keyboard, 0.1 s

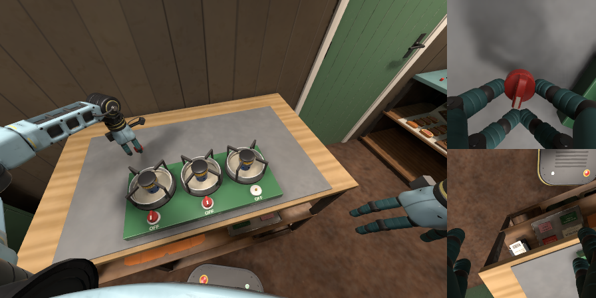R 371 390 104, 0 100 -1, -99 0 11, 112, tips 19 -66 131, 19 66 131, -19 66 131, -19 -66 131. L -369 528 429, 0 100 1, 65 1 -76, 26, tips 19 19 131, 19 -23 131, -19 -7 131, -19 4 131. Base. Camera 610, 0 77 64, 100 0 0

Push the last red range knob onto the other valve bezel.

L> d17 r15 s7 q3 x15
